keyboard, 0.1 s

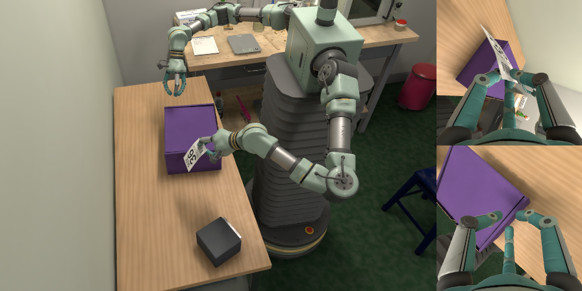R -201 906 1199, -9 85 -52, -26 48 83, 27, tips 0 -22 147, 19 11 146, -18 11 146. L -60 849 816, -72 56 41, -67 -71 -23, 0, tips 0 9 146, 5 -3 145, -6 -3 146. Base. Camera 1941, 0 72 69, 100 1 0

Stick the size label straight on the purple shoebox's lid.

R> d1 f3 s8 l1 L> a7 f1 w23 e1 l1
